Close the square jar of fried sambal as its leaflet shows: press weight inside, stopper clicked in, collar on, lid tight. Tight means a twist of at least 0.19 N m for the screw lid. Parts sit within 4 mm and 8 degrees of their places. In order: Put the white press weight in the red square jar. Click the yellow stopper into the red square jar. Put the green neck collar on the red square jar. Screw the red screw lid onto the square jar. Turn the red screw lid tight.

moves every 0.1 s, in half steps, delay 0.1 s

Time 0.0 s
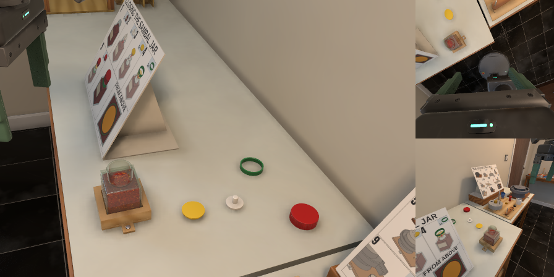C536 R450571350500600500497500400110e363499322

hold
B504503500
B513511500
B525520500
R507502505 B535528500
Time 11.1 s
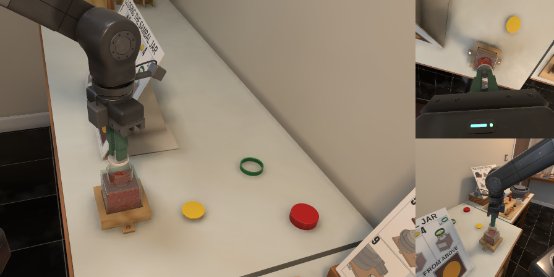C536 R467625396500600500570500429011e409503363

R501536498
R499536497
R499534497
R498526499
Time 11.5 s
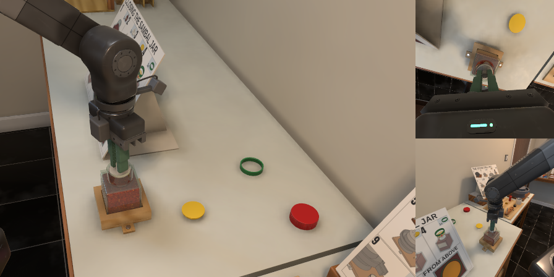C536 R467633396500600499570500429011e414504367

R498516499
hold
hold
hold
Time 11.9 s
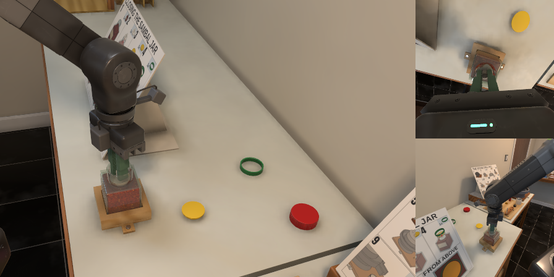C536 R467637396500600500570500429011e416506370

R501500498502502501510
R501500498502502501503
R499498497500500500500
R498498499
hold
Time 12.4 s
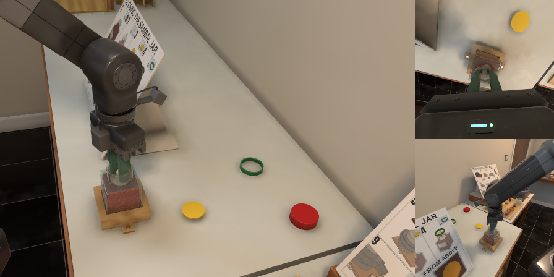C536 R467637396500600500570500428020e416506370

hold
hold
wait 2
R499486497
R501470498
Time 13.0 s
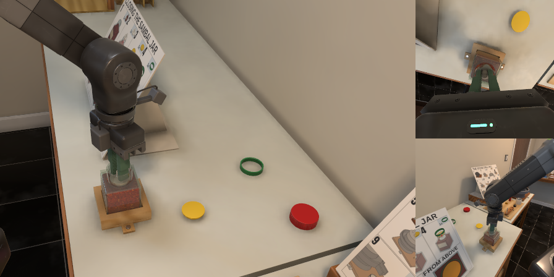C536 R467637396500600500570500428014e416506370

R503452499500496500500
R510444498500492500540
R536454498500490500540
R562476498500488500540
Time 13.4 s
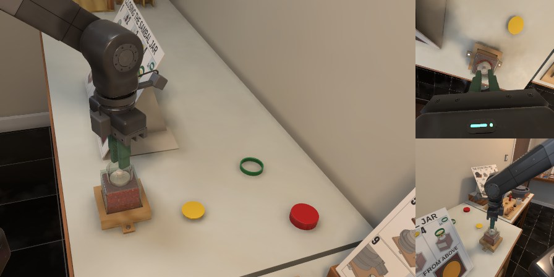C536 R468628396500600500572500430014e411503365

R582504500500486500540
R591526499500486500539
R588546498500488500500
R578562496501488498500
